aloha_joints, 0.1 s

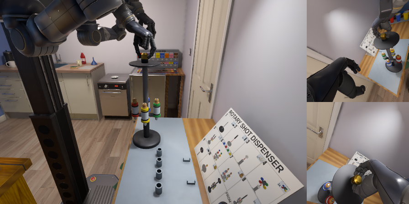R joints 21 111 -73 109 77 -104 96, 421 -34 472, 1 0 -100, 99 -16 1, 25, tips 13 27 124, 26 66 125, 5 68 125, -10 43 56, -22 42 51. L joints 67 97 -48 108 103 -91 13, 410 216 532, 0 0 -100, -82 57 0, 44, tips 15 -17 124, 23 -76 125, 7 -76 125, -10 -40 66, -22 -39 60. Torso joints 785. Base. Camera 485 -734 565, -3 91 -42, 100 4 0
[1.177, 1.685, -0.831, 1.885, 1.803, -1.588, 0.224, 0.46, 0.015, -0.017, 0.124, 0.023, -0.076, 0.125, 0.007, -0.076, 0.125, -0.010, -0.040, 0.066, -0.022, -0.039, 0.060, 0.361, 1.931, -1.277, 1.911, 1.347, -1.819, 1.667, 0.26, 0.013, 0.027, 0.124, 0.026, 0.066, 0.125, 0.005, 0.068, 0.125, -0.010, 0.043, 0.056, -0.022, 0.042, 0.051, 0.785, 0.000, 0.000, 0.000]

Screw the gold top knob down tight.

[1.178, 1.685, -0.830, 1.886, 1.804, -1.588, 0.224, 0.46, 0.015, -0.017, 0.124, 0.023, -0.076, 0.125, 0.007, -0.076, 0.125, -0.010, -0.040, 0.066, -0.021, -0.039, 0.060, 0.359, 1.932, -1.277, 1.910, 1.349, -1.822, 1.671, 0.35, 0.014, 0.021, 0.124, 0.025, 0.072, 0.125, 0.005, 0.073, 0.125, -0.010, 0.043, 0.057, -0.021, 0.042, 0.051, 0.785, 0.000, 0.000, 0.000]
